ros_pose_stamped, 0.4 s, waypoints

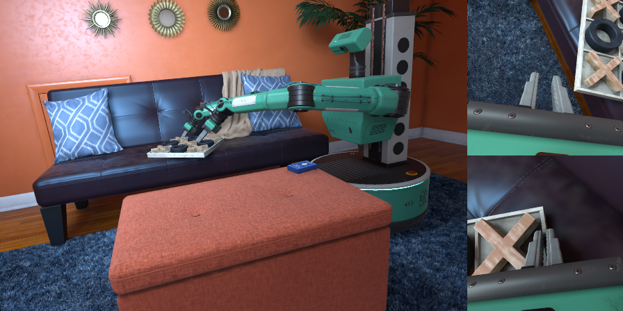R 841 -706 426, 56 -36 -75, -54 -84 -1, 6. L 810 -169 510, 61 -38 -69, -50 -87 3, 20. Camera 1020 1230 788, -25 -93 -26, -96 28 -9
right_pose: {position: {x: 0.8411, y: -0.7060, z: 0.4262}, orientation: {x: 0.897, y: -0.266, z: 0.340, w: 0.098}}
right_gripper: {position: 0.0063}
left_pose: {position: {x: 0.8098, y: -0.1694, z: 0.5096}, orientation: {x: 0.891, y: -0.232, z: 0.374, w: 0.113}}
left_gripper: {position: 0.0203}

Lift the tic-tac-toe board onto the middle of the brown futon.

right_pose: {position: {x: 0.8419, y: -0.7136, z: 0.4237}, orientation: {x: 0.895, y: -0.266, z: 0.343, w: 0.101}}
right_gripper: {position: 0.0163}
left_pose: {position: {x: 0.7526, y: -0.0838, z: 0.5227}, orientation: {x: 0.930, y: -0.177, z: 0.309, w: 0.094}}
left_gripper: {position: 0.0357}
